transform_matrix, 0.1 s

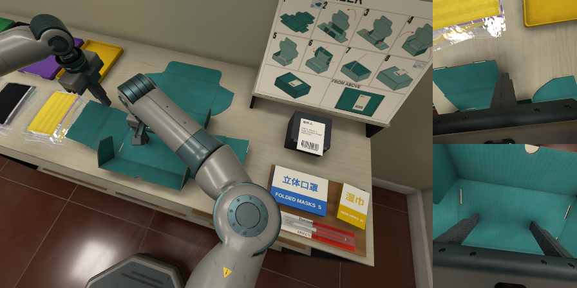R 682 -25 15, 1 0 -100, -2 100 0, 128. L 764 227 48, 2 0 -100, 100 0 2, 0. Base. Camera 446 -273 629, 42 12 -90, 29 -96 0
right matrix: -1.000 -0.018 0.005 0.682 -0.018 1.000 0.000 -0.025 -0.005 0.000 -1.000 0.015; gripper: 0.128
left matrix: -0.003 1.000 0.015 0.764 1.000 0.003 0.003 0.227 0.003 0.015 -1.000 0.048; gripper: 0.000
base: 0.000 0.000 0.000

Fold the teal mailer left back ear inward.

right matrix: -1.000 -0.007 0.005 0.683 -0.007 1.000 -0.001 -0.026 -0.005 -0.001 -1.000 -0.005
left matrix: 0.000 1.000 0.001 0.762 1.000 0.000 -0.002 0.207 -0.002 0.001 -1.000 0.080
